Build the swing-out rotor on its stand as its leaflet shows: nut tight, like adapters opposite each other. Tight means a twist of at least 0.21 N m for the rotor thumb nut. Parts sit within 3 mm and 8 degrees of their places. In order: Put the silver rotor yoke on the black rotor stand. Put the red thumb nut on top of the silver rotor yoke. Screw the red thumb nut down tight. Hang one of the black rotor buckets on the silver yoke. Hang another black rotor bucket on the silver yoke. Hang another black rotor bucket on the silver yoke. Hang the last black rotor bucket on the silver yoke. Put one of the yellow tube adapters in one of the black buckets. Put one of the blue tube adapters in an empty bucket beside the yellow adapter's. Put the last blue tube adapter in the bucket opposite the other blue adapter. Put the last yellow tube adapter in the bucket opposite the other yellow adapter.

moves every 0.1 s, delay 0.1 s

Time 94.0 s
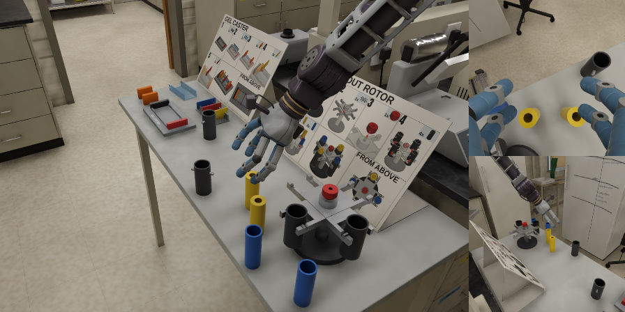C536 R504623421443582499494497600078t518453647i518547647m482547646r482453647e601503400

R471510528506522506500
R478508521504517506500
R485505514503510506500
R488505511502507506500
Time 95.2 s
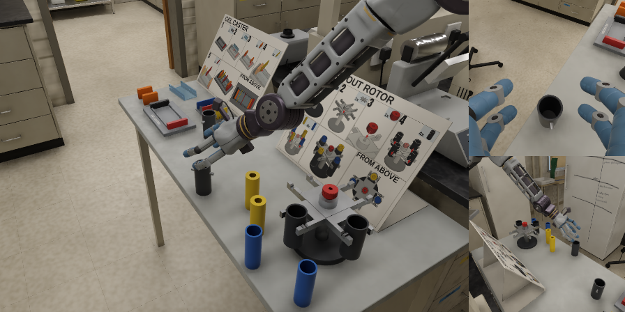C536 R478634448431561539548497588078t518453647i518547647m482547646r482453647e583527404

hold
hold
hold
R501509500501500500500t500503500i500497500m500497500r500502500
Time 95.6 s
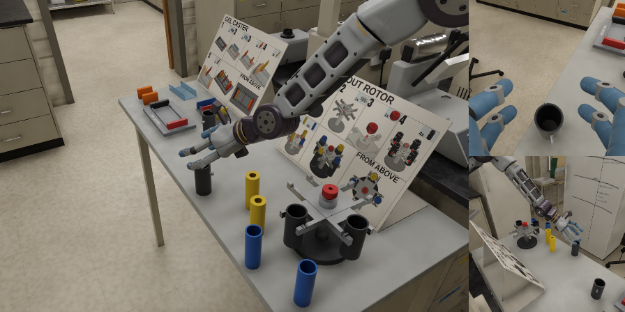C536 R476636450429558541550501586078t518453647i518547647m482547646r482453647e581530405

R502518500t500506500i500494500m500494500r500506500
R501521500t500509500i500491500m500490500r500509500
R501517500t500510500i500489500m500489500r500511500
R500512500t500511500i500489500m500489500r500511500
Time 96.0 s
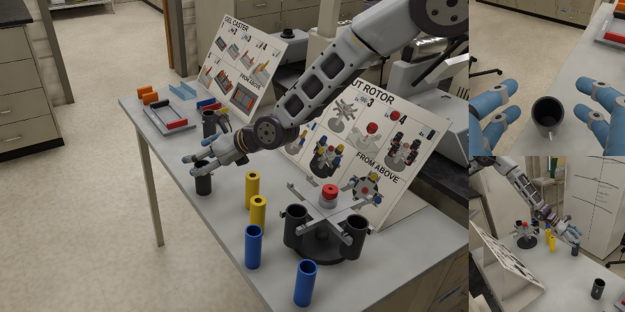C536 R477643450429557541550500586063t518461647i518540647m482540646r482460647e580534405

R500508500t500511500i500489500m500489500r500511500
R500503500t500511500i500489500m500488500r500512500
Rt500504499i500494499m500494499r500506499
Rt500512496i500482495m500482495r500518495
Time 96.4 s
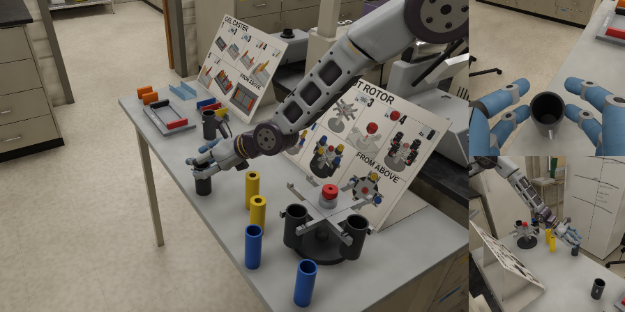C536 R477646450429557541550500586036t518475647i518527647m482528647r482472647e578537406

Rt500519492i500472489m500470488r500530488
Rt500519493i500474489m500468487r500532487
R500498500t500506498i500491497m500474491r500526491
R501486500500501500500t500486507i500519509m500496501r500504501
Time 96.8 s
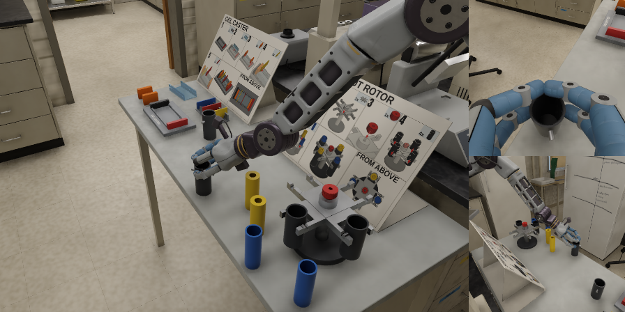C536 R477646450429557541550500586000t518491640i518503638m482526646r482474646e578537406

R504471499500502500500t500486506m500495501
R510458496500504500500r500505500
R517454493500506500500i500506501m500492499r500507499
R525455489500508500500r500508498
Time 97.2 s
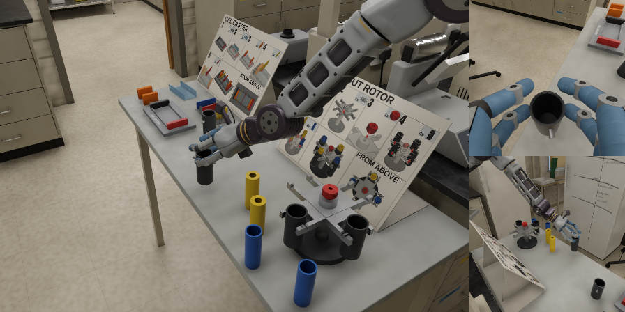C536 R480633449431557544554500584027t518478646i518521647m482528648r482472648e582528404

R532460487500509500500m500491498r500509498
R539466485500509500500m500490498r500510498
R543471484501510499500m500490497r500511498
R546477483501510499500m500489497r500511497
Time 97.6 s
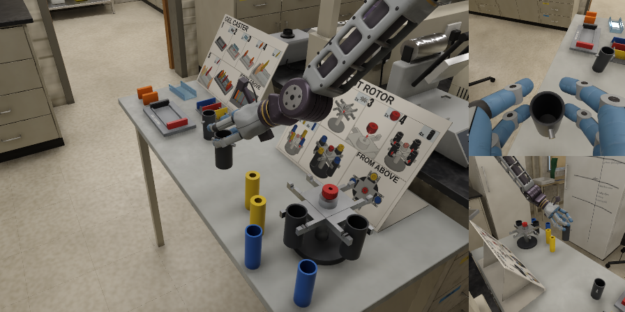C536 R494617443436557552564500577029t518477647i518523647m482527648r482473648e592511397

R547481481500511499500m500488497r500512497
R549485482500511500500m500488497r500513497
R550489481500511500500m500487496r500513496
R551492481500511499500m500486496r500514496
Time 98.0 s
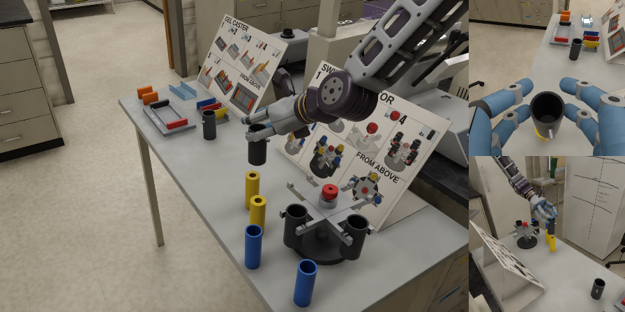C536 R515609436445557561574500567029t518477647i518523647m482527648r482473648e603498389

R551494481500511499500r500515496
R551497481500511499500m500485495r500515496
R551499481500511500500m500484495r500516495
R551502480500510500500m500483495
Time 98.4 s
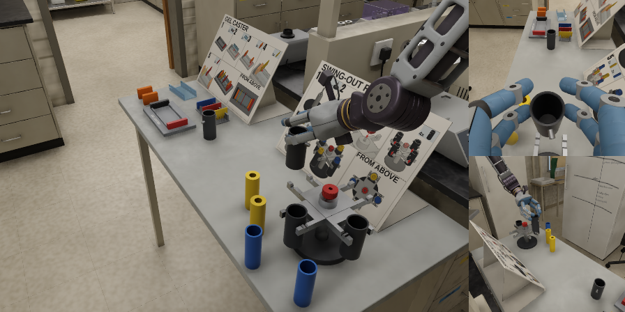C536 R536607427455557569584500555029t518477647i518523647m482527647r482473647e612491381

R550504481500510499500m500483495r500517495
R549506481500509499500m500482494r500518494
R547508482500508499500
R539511485501506500500m500481494r500519494
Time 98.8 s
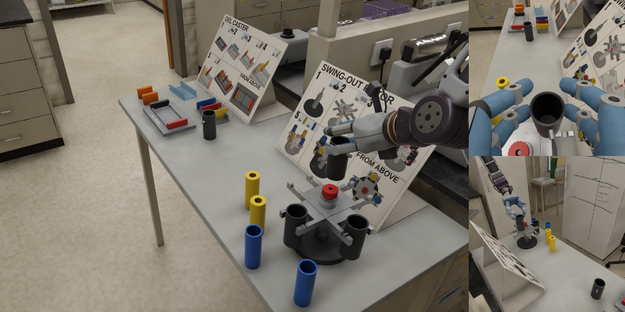C536 R557608419464557574590499544029t518477647i518523647m482527647r482474647e618487375

R529512490501504500500m500480493
R515509495r500520494
R505503498m500479493
Rm500478493r500521493
